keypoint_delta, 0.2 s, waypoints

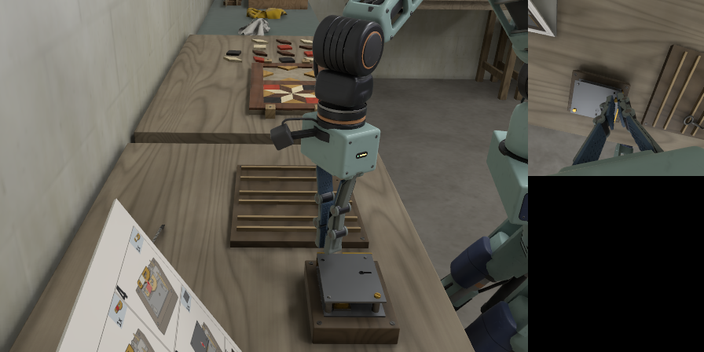R 101 426 638, -1 100 0, -51 0 86, 8. Base. Camera 520, 1 46 89, 100 -1 0

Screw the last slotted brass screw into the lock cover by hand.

R495504496497500504502500497
